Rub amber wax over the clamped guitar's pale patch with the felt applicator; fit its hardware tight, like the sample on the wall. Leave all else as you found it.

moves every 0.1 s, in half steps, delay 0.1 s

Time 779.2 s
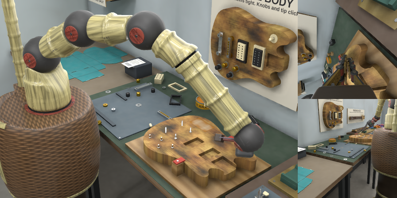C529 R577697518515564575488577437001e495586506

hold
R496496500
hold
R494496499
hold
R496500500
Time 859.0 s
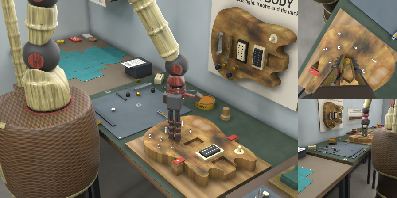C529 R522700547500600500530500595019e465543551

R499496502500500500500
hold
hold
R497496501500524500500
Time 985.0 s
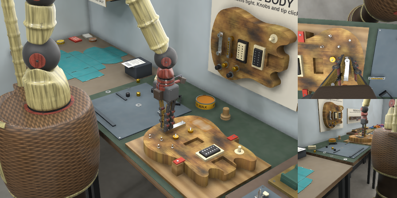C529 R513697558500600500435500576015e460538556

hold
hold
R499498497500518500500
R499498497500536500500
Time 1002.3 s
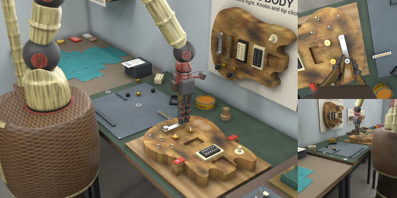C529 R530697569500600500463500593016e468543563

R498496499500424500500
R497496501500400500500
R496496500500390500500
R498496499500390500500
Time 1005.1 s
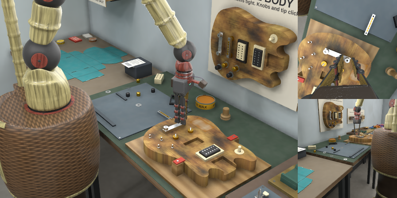C529 R530696569500600500550500587027e468543563

R497496501500466500500
hold
hold
hold
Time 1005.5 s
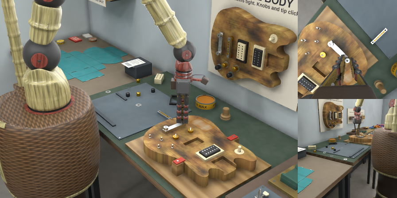C529 R530696569500600500513501599016e468543563

hold
hold
hold
hold
R497496501501522498500
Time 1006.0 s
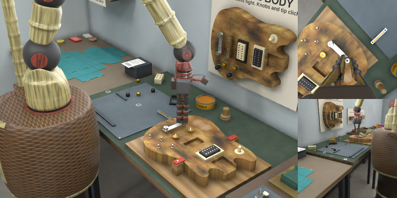C529 R530697569500600499513501599015e468543563

R497496501501550498500
R498496499500578500500
R498498499500600500500
R498498499500608500500
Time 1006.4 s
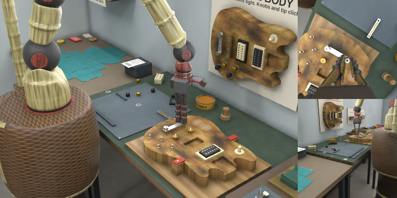C529 R530697569500600500545500589015e468543563

R500498500500610500500
R500498500500612500500
R500498500498612499500
R500498500498610499500
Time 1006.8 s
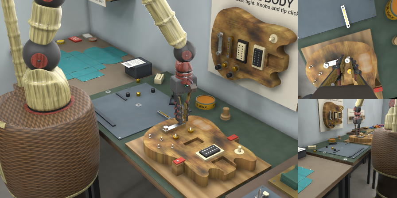C529 R530697569500600500596500527015e469543563

R498498499500610500500
R498498499501612498500
R498498499500612500500
R498498499500610500500
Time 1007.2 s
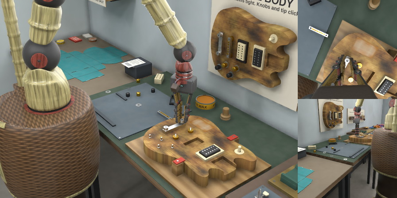C529 R530697569500600500585500447015e468543563

R498498499498610499500
R498498499498612499500
R498498499498612499500
R498498499498610499500
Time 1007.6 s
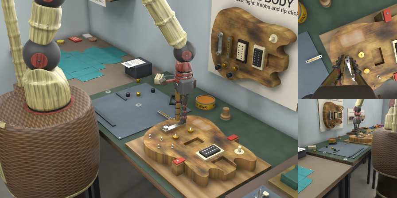C529 R530697569499600500518500402015e469543563

R498498499498610499500
R498498499500612500500
R498498499500612500500
R498498499498610499500
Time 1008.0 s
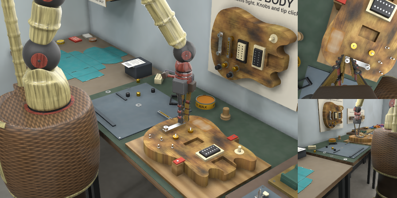C529 R530697569500600500440500420015e468543562

R498498499498610499500
R498498499500610500500
R498498499500612500500
R498498499498612499500
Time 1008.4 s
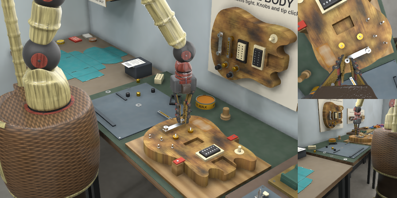C529 R530697569500600500400500490015e468543562

R498498499498610499500
R498498499500610500500
R498498499500608500512
R498498499498588499500
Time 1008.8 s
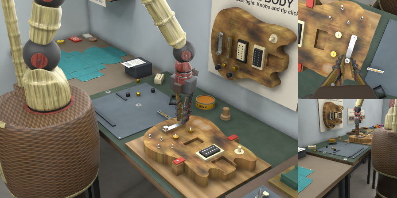C529 R530697569500600500426500567015e468543563

R498498499498560499500
R498498499500512500500
R498498499500464500500
R498496499500424500500
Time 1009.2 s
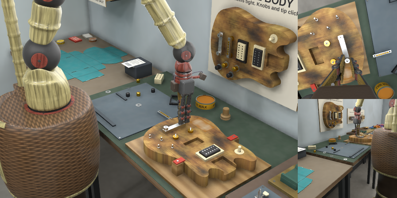C529 R530697569500600500460500592021e468543563

R497496501500400500500
R498496499500390500500
R498496499500390500500
R498496499500390500500
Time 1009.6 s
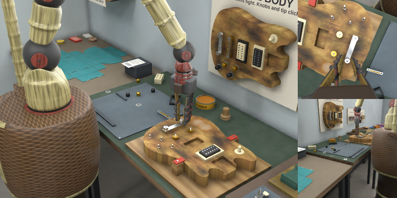C529 R530697569500600500417500555027e468543563

R498496499502388501500
R498498499502388501500
R498498499500388500500
R496498500500390500500
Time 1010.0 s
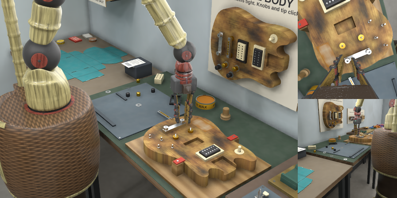C529 R530697569500600500406500466027e469543562

R497496501500390500500
R498496499502388501500
R498496499502388501500
R498498499500390500500
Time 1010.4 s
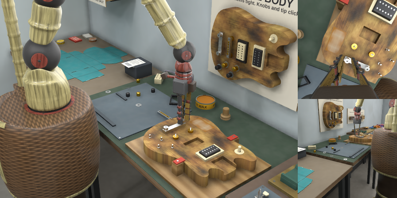C529 R530697569500600500462500407027e468543563

R498498499501390498500
R500496500500388500500
R500496500500388500500
R499496502500388500500
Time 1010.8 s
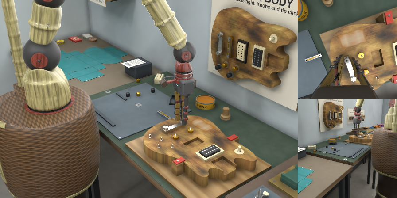C529 R530697569500600500543500410027e469543562

R497498501500390500500
R497496501500390500500
R497496501500388500500
R497496501500388500500
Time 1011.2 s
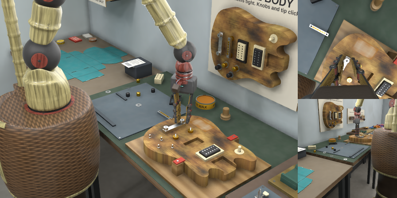C529 R531697569500600500596500471027e469543563

R498498499500390500500
R498498499502390501500
R497498501502388501500
R497496501501388498500
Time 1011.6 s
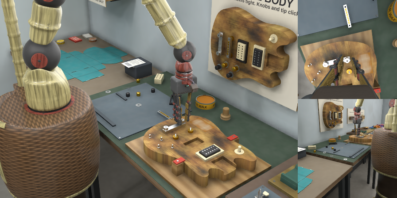C529 R530697569500600499591500542027e469543563

R497496501501392498473
R497496501500412500500
R498498499500438500500
R498498499500466500500
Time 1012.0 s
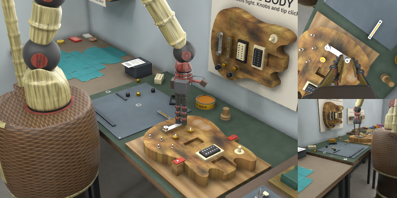C529 R530697569500600500526500596026e468543563

hold
hold
hold
hold
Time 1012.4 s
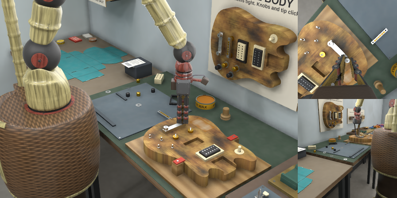C529 R531697569500600500511500599016e469543563

hold
hold
hold
R497496498500522500500
R497496498500546500500
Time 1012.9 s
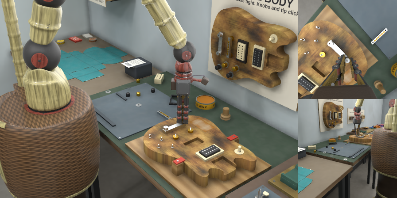C529 R531697569500600500513500599015e469543563

R497496498500574500500
R498496499500594500500
R498496499500604500500
R498496499500606500500
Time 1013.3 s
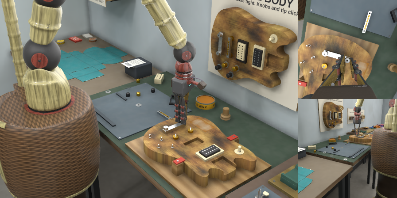C529 R531697569500600500566500575015e469543563

R498496499500604500500
R498496499500604500500
R498496499500604500500
R500496500500604500500
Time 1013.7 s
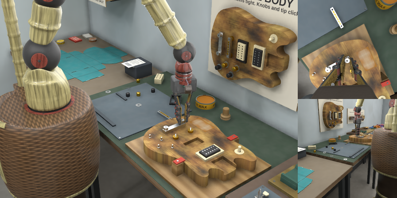C529 R530697569500600500600500507015e469543562

R500496500499604502500
R500496500500604500500
R500496500500604500500
R500496500500604500500
